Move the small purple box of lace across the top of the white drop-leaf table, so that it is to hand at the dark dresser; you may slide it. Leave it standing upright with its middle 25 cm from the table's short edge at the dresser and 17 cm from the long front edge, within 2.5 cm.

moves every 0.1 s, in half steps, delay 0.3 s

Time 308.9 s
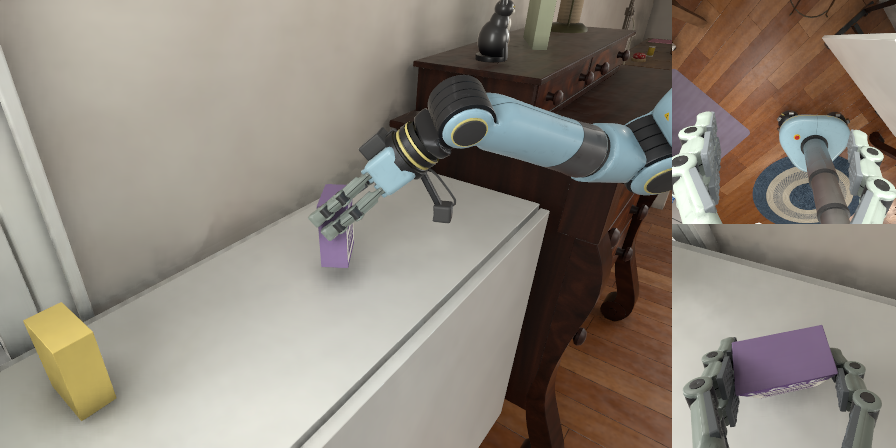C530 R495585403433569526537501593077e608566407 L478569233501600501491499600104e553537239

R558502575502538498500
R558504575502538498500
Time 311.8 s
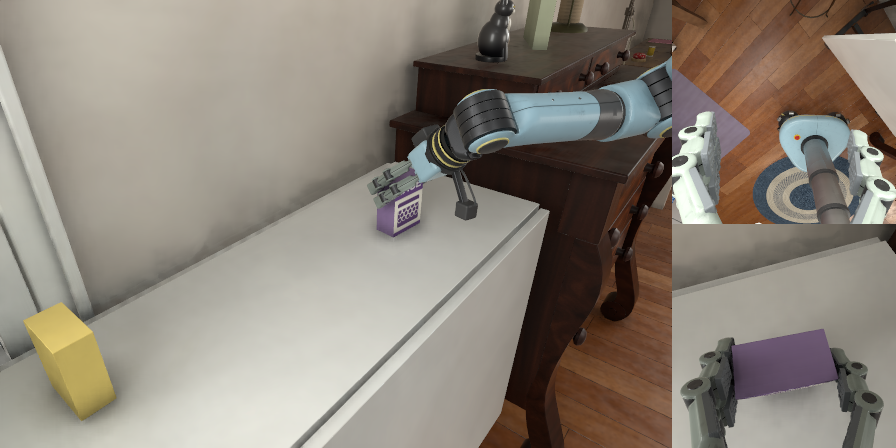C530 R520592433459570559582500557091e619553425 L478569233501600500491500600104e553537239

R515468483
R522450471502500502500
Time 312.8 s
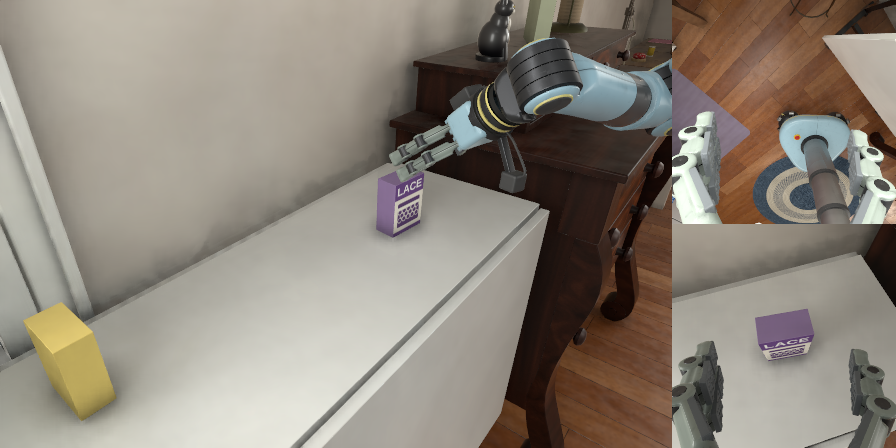C530 R530570417457567561582501557104e620556422 L479569233501600500491500600104e553537239

hold
hold
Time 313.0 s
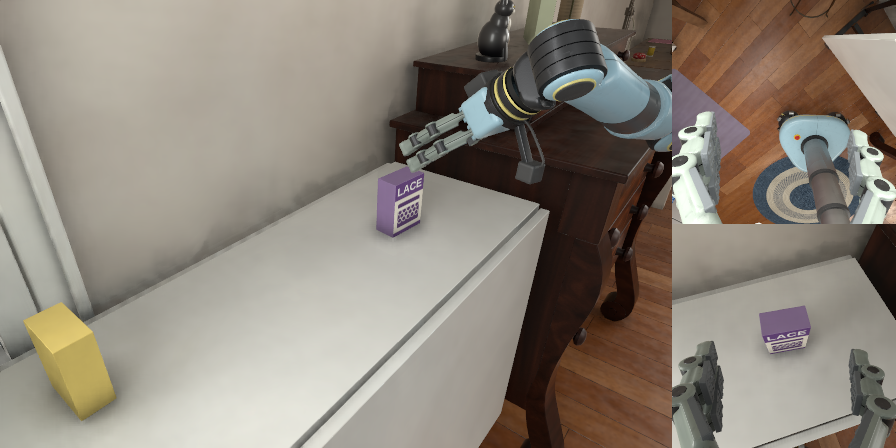C530 R533566413457566561582500557104e619559418 L478569233501600501491500600104e553537239

R500500500
hold
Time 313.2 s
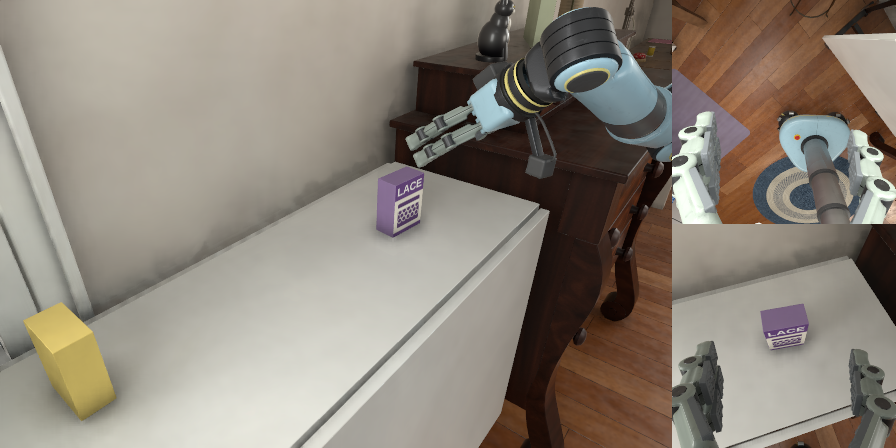C530 R534564412457566562582500557104e619560417 L479569233501600501491500600104e553537239

hold
hold
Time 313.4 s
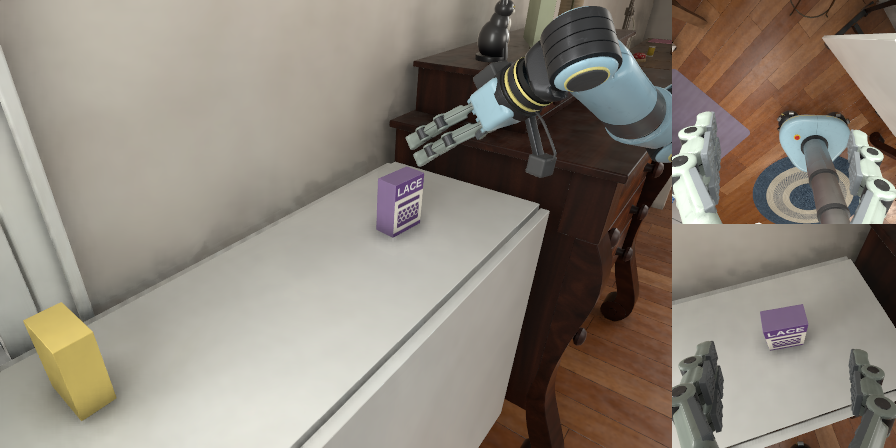C530 R534564413457566562582500557104e619560416 L478569233501600500491500600104e553537239

hold
hold
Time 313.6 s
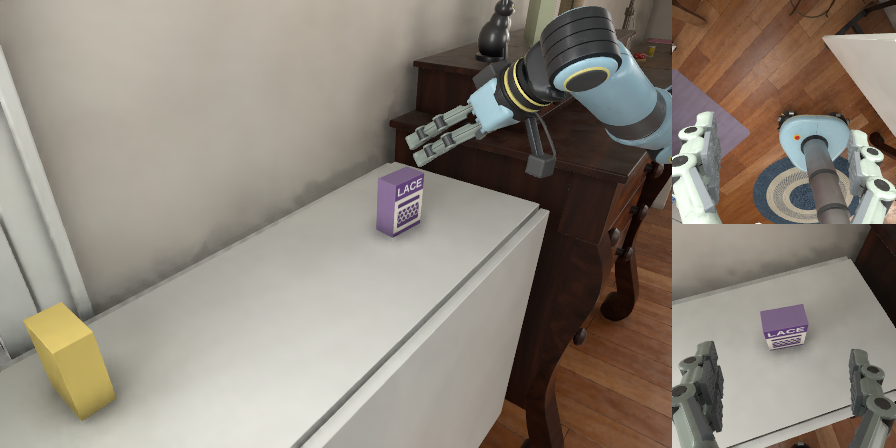C530 R534564413457566562582500557104e619560416 L478569233501600501491500600104e553537239

hold
hold
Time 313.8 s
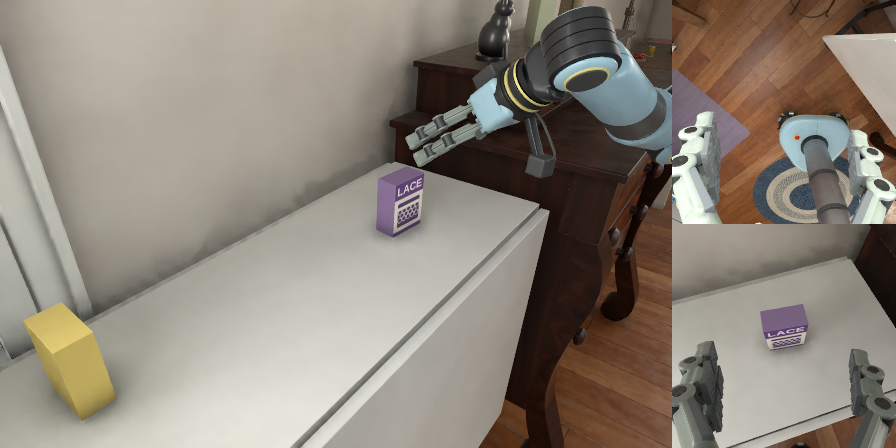C530 R534564413457566562582500557104e619560416 L478569233501600501491500600104e553537239

hold
hold
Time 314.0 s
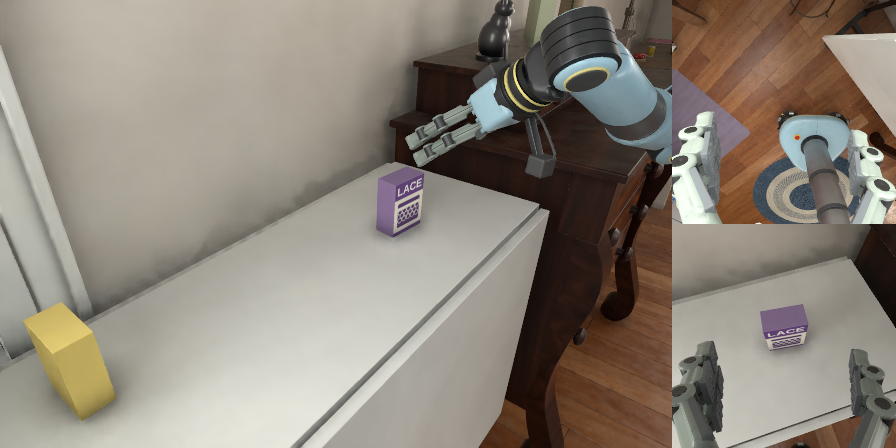C530 R534564413457566562582500557104e619560416 L478569233501600501491500600104e553537239

hold
hold
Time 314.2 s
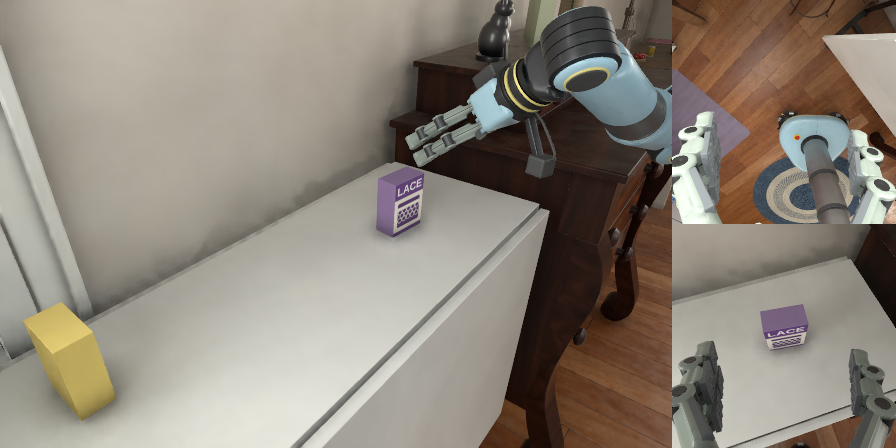C530 R534564413457566562582500557104e619560416 L478569233501600501491500600104e553537239

hold
hold
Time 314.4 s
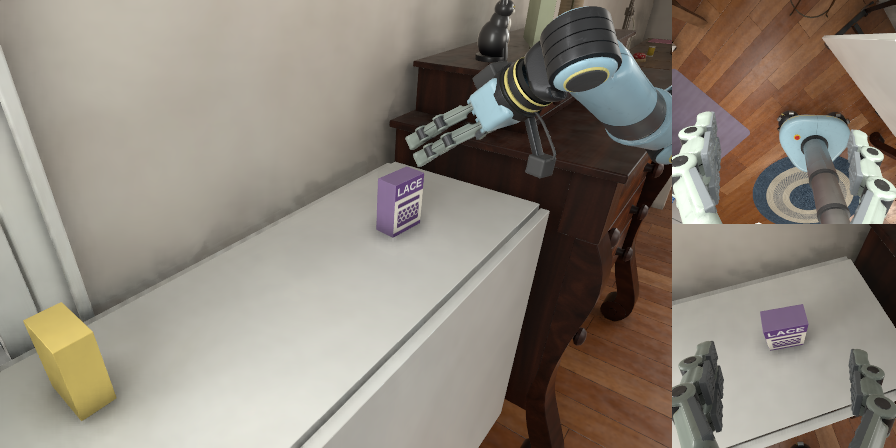C530 R534564413457566562582500557104e619560416 L478569233501600501491500600104e553537239

done
